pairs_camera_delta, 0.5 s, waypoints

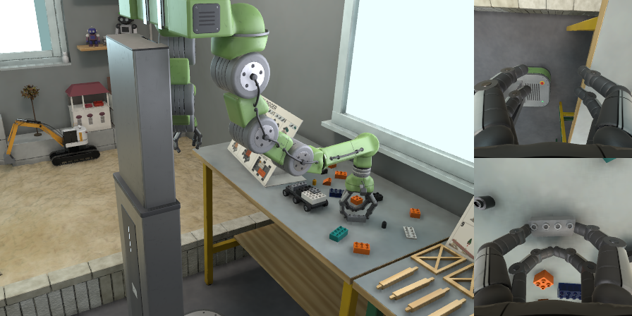R 415 190 1522, -1 92 40, -100 -5 7, 57, tips 18 -37 146, 18 36 146, -18 6 139, -18 -5 139. L -222 -50 1900, -2 92 40, 86 -19 47, 72, tips 18 44 147, 18 -44 146, -18 -43 147, -18 43 147. Base. Camera 798, 2 -92 -40

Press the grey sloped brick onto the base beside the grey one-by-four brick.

R: position x=-51 y=-74 z=+20 rotation rx=+0.1 ry=-10.8 rz=-4.5 grip=-14 thumb thumb_x=+0 thumb_y=+33 thumb_z=-10 index index_x=+0 index_y=-45 index_z=-17 middle middle_x=+0 middle_y=-13 middle_z=-6 ring ring_x=+0 ring_y=+12 ring_z=-7 | L: position x=+0 y=+0 z=+0 rotation rx=+0.1 ry=+0.4 rz=+0.2 grip=-1 thumb thumb_x=+0 thumb_y=+0 thumb_z=+0 index index_x=+0 index_y=+0 index_z=+0 middle middle_x=+0 middle_y=+0 middle_z=+0 ring ring_x=+0 ring_y=+0 ring_z=+0 | base forward=+0 left=+0 turn_left=+0.0
